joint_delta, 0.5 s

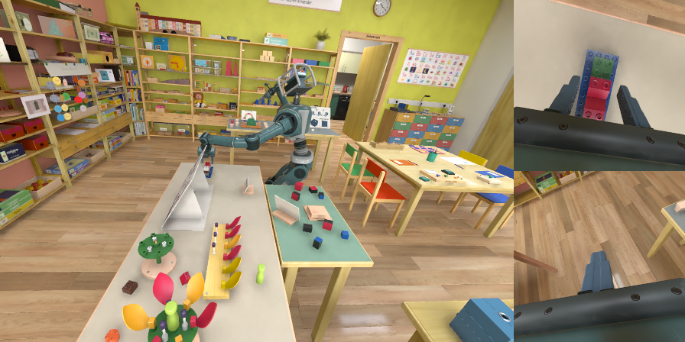R joints 22 72 29 122 -97 96 18, 410 -407 409, 76 12 -64, 15 -99 -1, 0. L joints 59 59 -59 65 -85 78 -71, 532 420 75, 13 -35 -93, -94 -33 -1, 56. Torso joints 340. Base. Camera -111 1658 695, 20 -88 -44, -96 -26 9

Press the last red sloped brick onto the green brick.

R500499500500500500500500 L609478510480495636462500 B500500500
